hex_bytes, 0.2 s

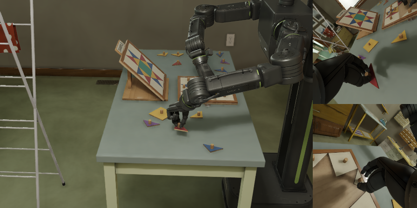R 225 747 1490, 0 100 0, 46 0 -89, 24, tips 13 21 105, 20 58 105, 5 58 105, -8 34 55, -18 33 50. L 85 736 1192, 0 100 0, 64 0 -77, 6, tips 13 -29 104, 20 -49 105, 5 -47 105, -8 -33 54, -18 -34 48. Base. Camera 797, 0 48 88, 100 0 0

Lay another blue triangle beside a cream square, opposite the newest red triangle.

94A6727E88007FE893B1F80080080080080080080080080080080080080080080097A7477F580F80C898F6D800800800800800800800800800800800800800800800800800800
